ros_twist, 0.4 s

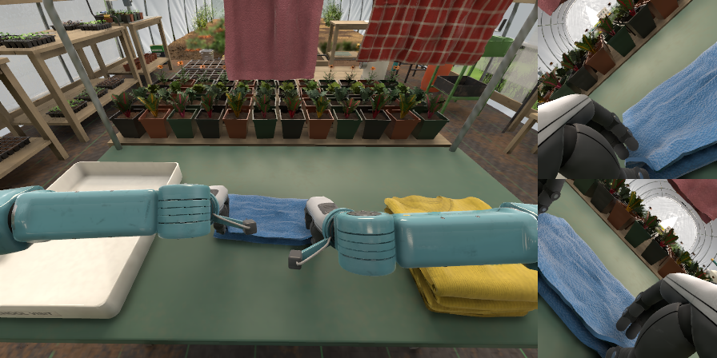R 516 -98 37, 20 0 -98, 98 7 20, 21, tips 15 29 124, 21 64 125, 4 65 125. L 543 105 39, 12 0 -99, -99 -7 -12, 22, tips 15 -29 124, 21 -66 125, 4 -66 125. Base. Head 0 40. Camera 206 0 451, 77 0 -64, 0 -100 0

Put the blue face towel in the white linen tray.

right_twist: {linear: {x: -0.041, y: -0.003, z: 0.004}, angular: {x: 0.00, y: 0.26, z: 0.00}}
right_gripper: {position: 0.024}
right_thumb: {thumb_x: 0.000, thumb_y: 0.002, thumb_z: 0.001}
right_index: {index_x: 0.000, index_y: -0.006, index_z: 0.002}
right_middle: {middle_x: 0.000, middle_y: -0.003, middle_z: 0.000}
left_twist: {linear: {x: -0.046, y: -0.002, z: 0.004}, angular: {x: 0.00, y: 0.06, z: 0.00}}
left_gripper: {position: 0.024}
left_thumb: {thumb_x: 0.000, thumb_y: 0.000, thumb_z: 0.000}
left_index: {index_x: 0.000, index_y: 0.003, index_z: 0.000}
left_middle: {middle_x: 0.000, middle_y: 0.005, middle_z: 0.000}
cmd_vel: {linear: {x: 0.000, y: 0.000}, angular: {z: 0.000}}
head: {pan: 0.00, tilt: 0.00}
